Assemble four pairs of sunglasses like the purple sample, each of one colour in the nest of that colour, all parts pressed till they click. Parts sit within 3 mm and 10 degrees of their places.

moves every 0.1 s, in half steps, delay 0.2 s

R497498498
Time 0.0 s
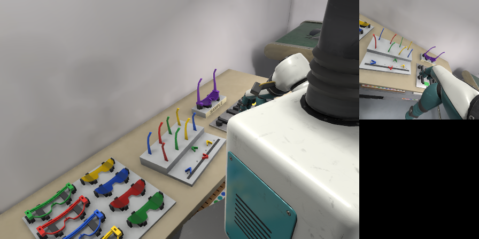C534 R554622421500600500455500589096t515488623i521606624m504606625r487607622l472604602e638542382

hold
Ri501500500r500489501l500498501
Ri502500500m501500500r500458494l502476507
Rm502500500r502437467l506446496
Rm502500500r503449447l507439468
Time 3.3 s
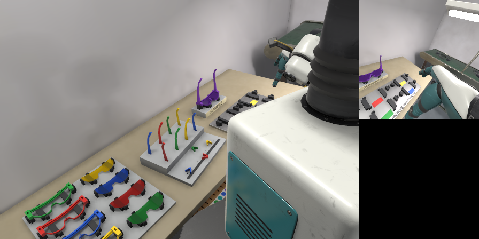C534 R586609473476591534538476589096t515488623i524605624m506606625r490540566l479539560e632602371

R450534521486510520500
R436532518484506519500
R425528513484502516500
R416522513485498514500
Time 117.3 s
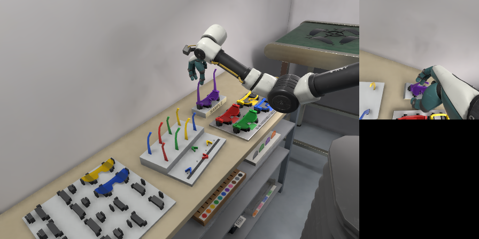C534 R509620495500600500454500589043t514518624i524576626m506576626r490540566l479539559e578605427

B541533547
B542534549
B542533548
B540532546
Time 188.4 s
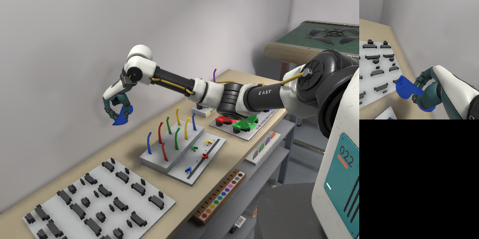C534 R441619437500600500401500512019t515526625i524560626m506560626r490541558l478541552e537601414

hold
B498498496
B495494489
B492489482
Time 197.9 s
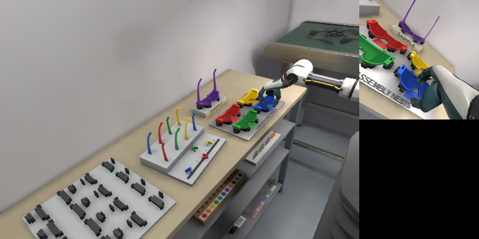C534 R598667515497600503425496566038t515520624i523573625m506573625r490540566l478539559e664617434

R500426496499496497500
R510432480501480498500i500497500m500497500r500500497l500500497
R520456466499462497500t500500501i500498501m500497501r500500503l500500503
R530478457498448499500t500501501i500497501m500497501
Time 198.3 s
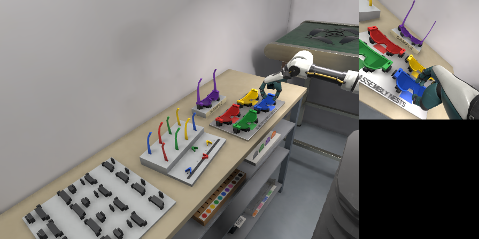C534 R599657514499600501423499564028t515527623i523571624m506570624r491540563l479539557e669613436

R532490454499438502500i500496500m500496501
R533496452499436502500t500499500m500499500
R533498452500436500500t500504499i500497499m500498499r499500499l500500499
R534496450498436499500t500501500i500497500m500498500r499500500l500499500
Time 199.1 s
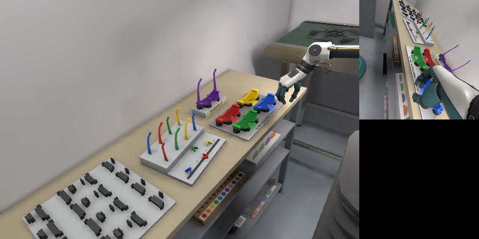C534 R613654495500600501402501481020t515530624i523565625m506564625r490540565l479539559e688587444

R534496450498436499500t500497501m500501501r500500502
R533496452500436500500r500500501
R534498450500434500500
R534496450498436499500
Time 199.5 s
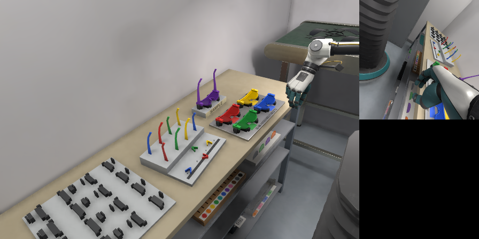C534 R620654485500600501422500438020t515529624i523564625m506564626r490540566l478539560e688584445

R534498450498436499500i500501500
R534498450498434499500
R534498450498436499500
R532496454500440500500
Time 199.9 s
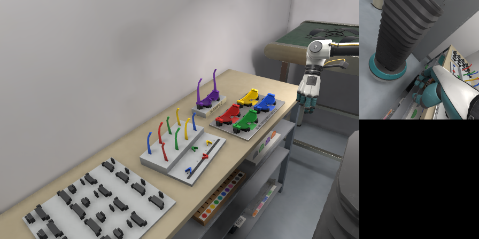C534 R628654475500600501459501409020t515529624i523564625m506564625r490540566l478539560e688584445

R526496460500448500500
R515498474498470499500
R505498491498490499500
hold
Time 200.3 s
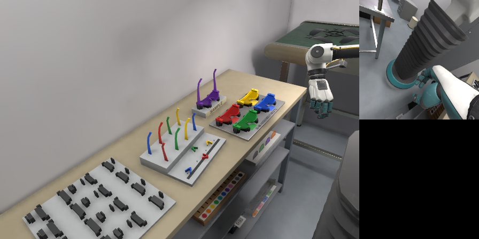C534 R634654466499600501500501400020t515529624i523565625m506564625r490540566l478539560e690583445

hold
hold
R499496497
B500500502
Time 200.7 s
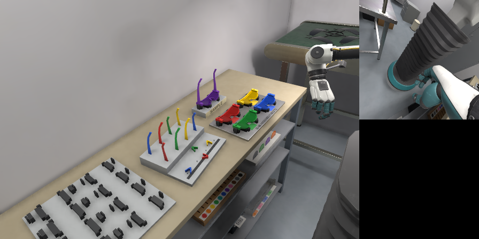C534 R634654466500600500502500400020t515529624i523565625m506564625r490540566l478539560e690583444

B499498507
B498496514
B498493521
B497491529
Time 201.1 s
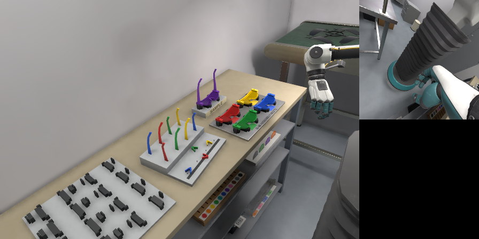C534 R633654466500600500503500400020t515529624i523565625m506564625r490540566l478539560e689583445

B497489536
B496488543
B495486549
B495483556
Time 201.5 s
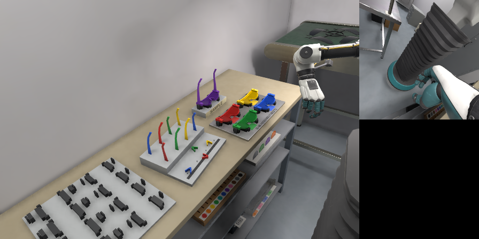C534 R625654469500600500512500401020t515529624i523565625m506564625r490540566l478539560e683583453

B495482560
B494481565
B494479570
B494478573
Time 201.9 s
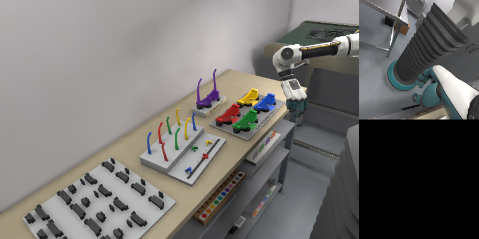C534 R608654472500600500530500405020t515529624i523565625m506564625r490540566l478539560e670583466

B493477577
B493476580
B493476581
B493476582
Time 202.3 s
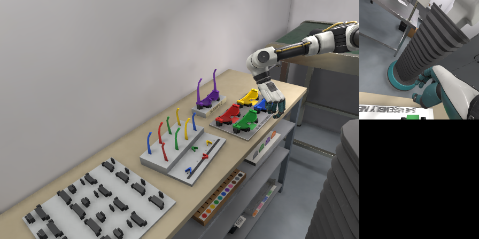C534 R586654473500600500551500414020t515529624i523565625m506564625r490540566l478539560e648583481

B493476582
B493475583
B494476581
R499498497 B494477579
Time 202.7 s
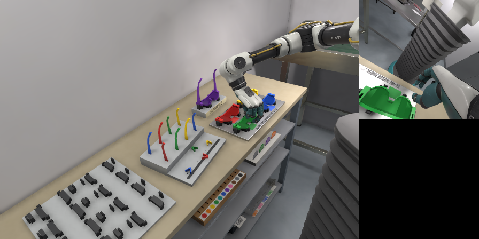C534 R563654467500600500571500429020t515529624i523565625m506564625r490540566l478539560e621583490

B493477577
B493478575
B494479571
B494480566
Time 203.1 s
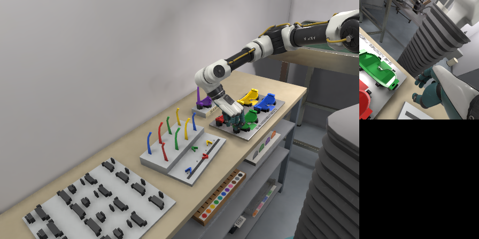C534 R542654456500600500586500448020t515529624i523565625m506564625r490540566l478539560e592583492

B494482561
B495484556
B496485551
B496487544
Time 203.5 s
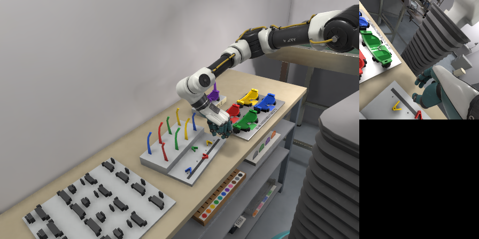C534 R527654444500600500594500466020t515529624i523565625m506564625r490540566l478539560e569583489

B496489536
B497491530
B498493523
B498496516
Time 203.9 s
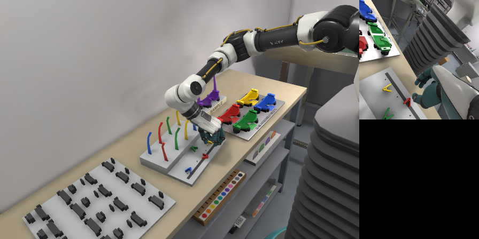C534 R519654434500600500598500479020t515529624i523565625m506564625r490540566l478539560e554583484

B499498508
hold
hold
hold
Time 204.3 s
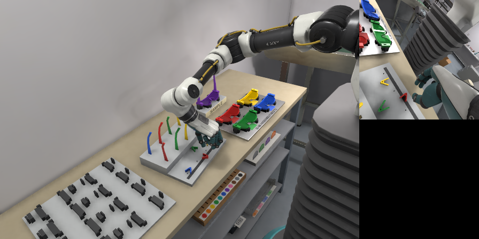C534 R517654431500600500599500483020t515529624i523565625m506564625r490540566l478539560e548583482

hold
hold
hold
hold
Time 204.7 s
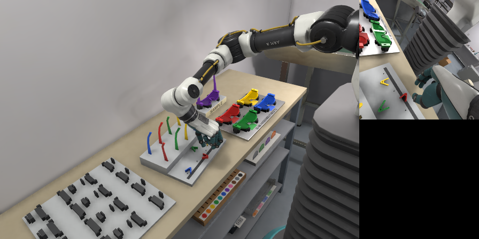C534 R517654431500600500599500483020t515529624i523565625m506564625r490540566l478539560e548583482

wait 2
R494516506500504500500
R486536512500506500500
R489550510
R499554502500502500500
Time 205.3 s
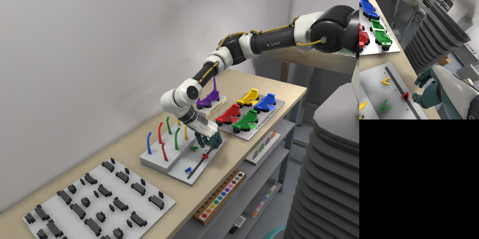C534 R516657432500600500598500481020t515529624i523565625m506564625r490540566l478539560e549585482

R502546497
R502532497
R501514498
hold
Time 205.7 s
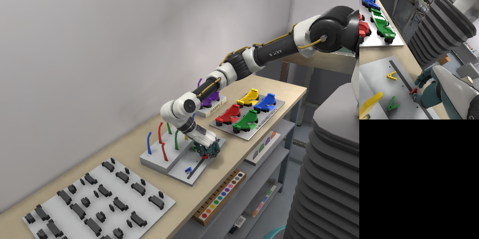C534 R515668433501600499598499479020t515529624i523565625m506564625r490540566l478539560e553599477

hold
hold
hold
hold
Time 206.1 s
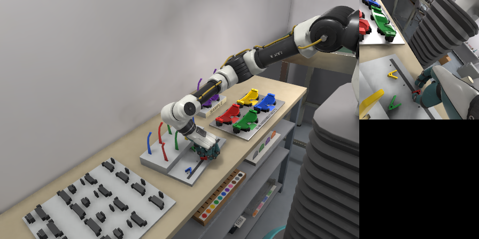C534 R515669433500600499598499479020t515529624i523565625m506564625r490540566l478539560e554601476

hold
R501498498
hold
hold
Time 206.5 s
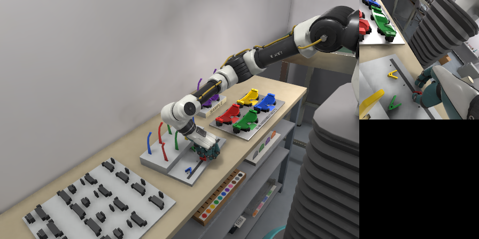C534 R515669433500600499598500480020t515529624i523565625m506564625r490540566l478539560e554601476

hold
R501482498
R501468498
R501462498
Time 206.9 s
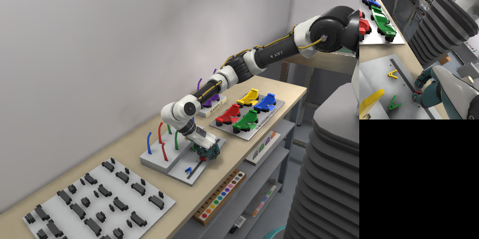C534 R515669433500600499598499479020t515529624i523565625m506564625r490540566l478539560e554601476

R502466497
R501478498
hold
hold
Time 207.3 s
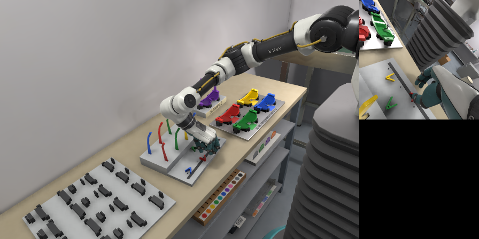C534 R515662433500600500598500480020t515529624i523565625m506564625r490540566l478539560e552594479

hold
hold
R501472491500504500500
R497452477502510501500
R491458448502524501500
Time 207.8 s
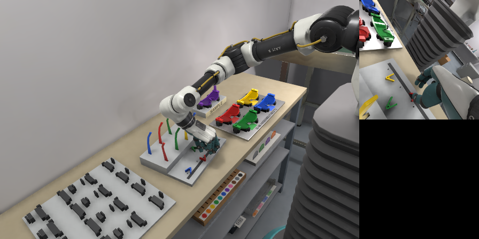C534 R515661432501600499598499479020t515529624i523565625m506564625r490540566l478539560e551593479

R486476415500540500500
R481490395500550500500
R481496391500552500500
R485498407499544502500
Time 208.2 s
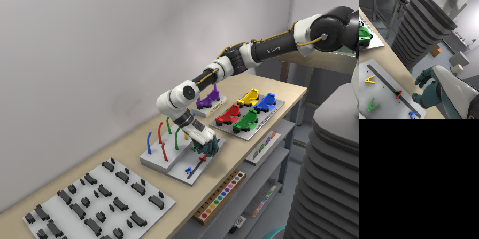C534 R512654419500600500591500458020t515529624i523565625m506564625r490540566l478539560e549594476

R489498436499530502500
R494498466499516502500
hold
hold
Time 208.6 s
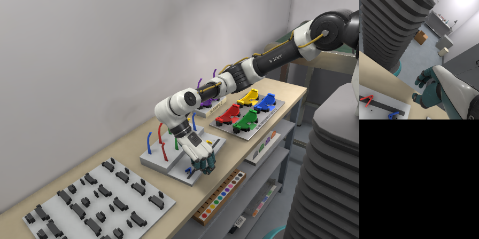C534 R509654402500600500575500434020t515529624i523565625m506564625r490540566l478539560e550606465

hold
R503496499500500500500
B500500499
B501501490
B504502474
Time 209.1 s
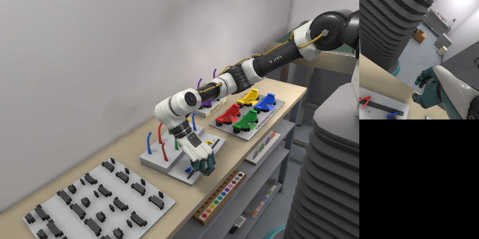C534 R509654402500600500575500433020t515529624i523565625m506564625r490540566l478539560e550607465

B507503457
B508504445
B509505440
B508505442
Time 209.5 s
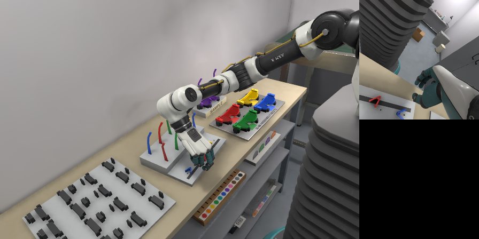C534 R509654410500600500570500428020t515529624i523565625m506564625r490540566l478539560e555607469

B507504450
B505502466
R500498500 B503501483
hold
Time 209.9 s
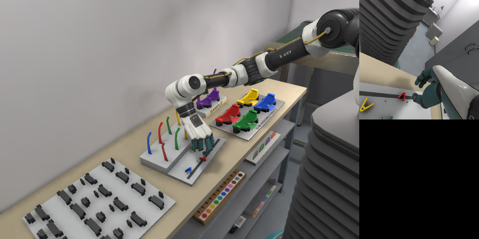C534 R512654427500600500556500417020t515529624i523565625m506564625r490540566l478539560e567607478

hold
hold
hold
hold
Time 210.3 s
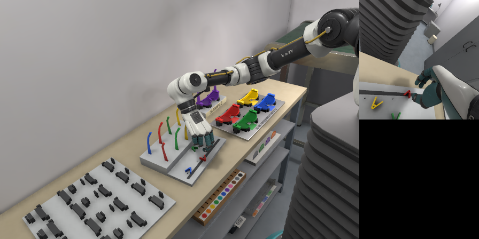C534 R513654430500600500554500416020t515529624i523565625m506564625r490540566l478539560e569607480

hold
hold
hold
R503520495500498500500
R502544492500496500500
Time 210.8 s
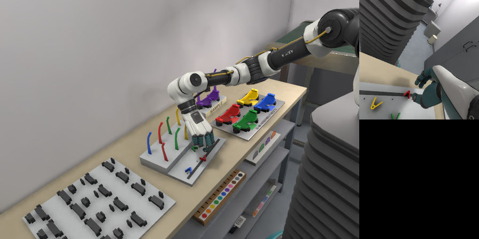C534 R513654430500600500554500416020t515529624i523565625m506564625r490540566l478539560e569607480

R501552494
R502550497
R501540498
R501528498
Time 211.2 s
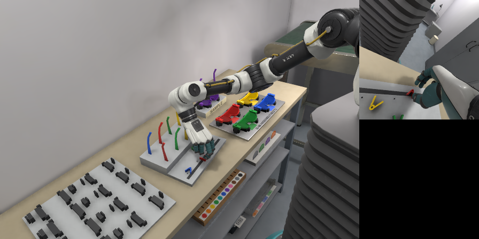C534 R513663429500600500555500417020t515529624i523565625m506564625r490540566l478539560e570613475

R503512499
hold
hold
hold
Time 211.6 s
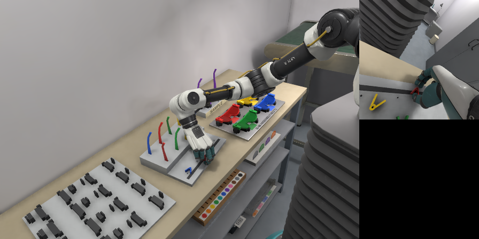C534 R513669429500600500555500417020t515529624i523565625m506564625r490540566l478539560e572616471

hold
Rt500505500i500496500m500495500
hold
Rt500505500i500496500m500495500
Rt500505500i500496500m500495500
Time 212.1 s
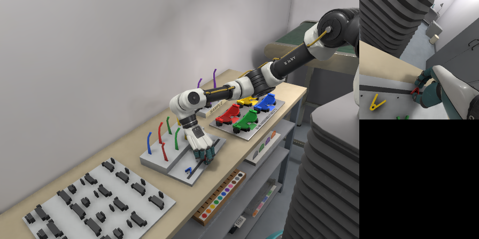C534 R513669429500600500555500417016t515531625i523563625m506562626r490540566l478539560e572616471

Rt500504500i500496500m500495500
Rt500505500i500496500m500494500
R501498498t500506500i500495500m500494500
Rt500507499i501500500
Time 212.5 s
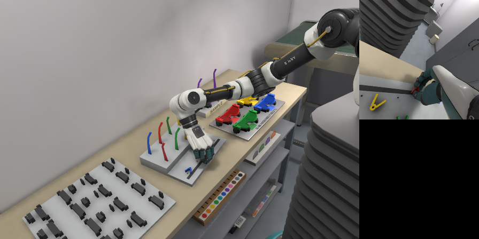C534 R513669429500600500555500417007t515535625i524558625m506556626r490540566l478539560e572616471

Rt500504499i500499500m500498499
Rt500509497i499497499m500496498r500500499l501500499
Rt500510496m499496497r500500497l501500497
Ri499496498
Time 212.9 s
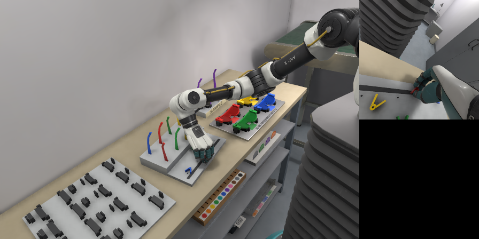C534 R513669429500600500555500417005t515536626i524557626m507554626r490540566l478539560e572616471

R502496497t500511497i499495499m500495498r500500497
R502482497i499496499r500500497l500500498
R502468497
R501462498m499495498r500500497l501501498
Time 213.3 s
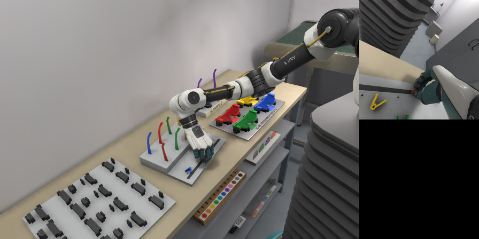C534 R513668429500600500555500417002t515537625i524556625m506553626r490540563l479539557e572616471

R500466500l501501498
R500478500
Ri499496499r500501498l500501498
hold
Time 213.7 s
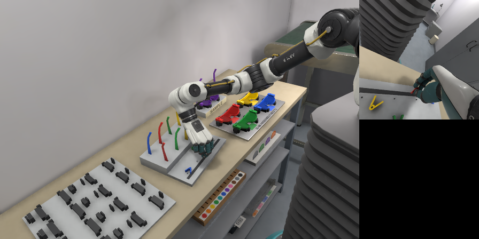C534 R513662429500600500555500417000t515540625i524555626m506552626r490540560l479540554e571613474

hold
Rr499501499l500500499
hold
hold
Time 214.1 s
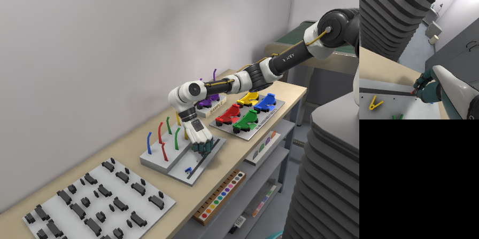C534 R513661429500600500555500417000t515541624i523555626m506551625r490541558l479541553e570612475

hold
hold
R503496499
hold
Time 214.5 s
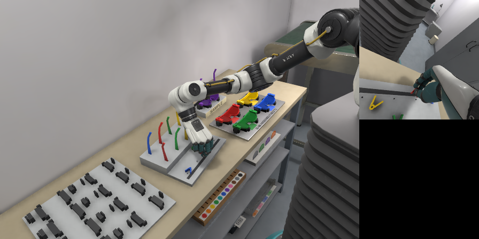C534 R513661429500600500555500417000t516541624i523555626m506552626r490541557l478541552e570613475

hold
hold
R501468498
R501436498
R503406499
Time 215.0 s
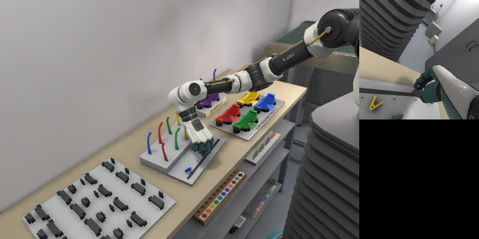C534 R513661429500600500555500417000t516540625i523555626m506552626r490541557l478541552e570612475

R502390501503502499500
R496400502510516499500
R490424506515532498500
R485456510523544497500
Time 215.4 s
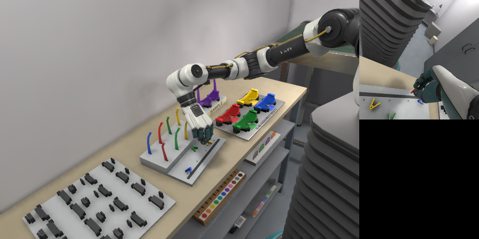C534 R513643430500600501555501416000t516540625i523555626m506552626r490541557l478541552e567601483

R480480514525550496500
R479494511524554498500
R479498511526556499500
R481500512523556500500
